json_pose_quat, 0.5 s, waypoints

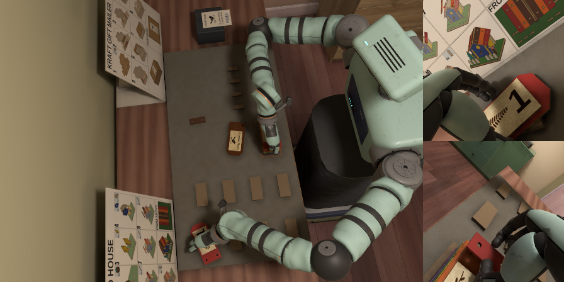R 362 26 79, -7 2 -100, 0 100 2, 11, tips 14 22 91, 15 54 92, 6 38 53. L 629 312 31, 2 1 -100, -94 -33 -2, 70, tips 13 2 104, 18 -80 105, 3 -81 105. Base. Camera 561 431 1248, 1 -36 -93, -99 11 -5
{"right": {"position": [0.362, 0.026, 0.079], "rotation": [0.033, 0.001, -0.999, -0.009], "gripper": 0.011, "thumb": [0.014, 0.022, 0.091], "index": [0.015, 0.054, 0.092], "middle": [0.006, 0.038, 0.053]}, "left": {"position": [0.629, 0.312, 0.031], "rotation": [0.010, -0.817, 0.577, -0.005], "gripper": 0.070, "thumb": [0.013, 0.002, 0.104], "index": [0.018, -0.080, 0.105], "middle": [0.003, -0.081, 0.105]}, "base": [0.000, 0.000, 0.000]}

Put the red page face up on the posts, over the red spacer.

{"right": {"position": [0.362, 0.026, 0.072], "gripper": 0.000, "thumb": [0.014, 0.025, 0.089], "index": [0.015, 0.049, 0.090]}, "left": {"position": [0.629, 0.312, 0.028], "rotation": [0.010, -0.816, 0.577, -0.006], "thumb": [0.013, 0.003, 0.104], "index": [0.018, -0.081, 0.105]}}
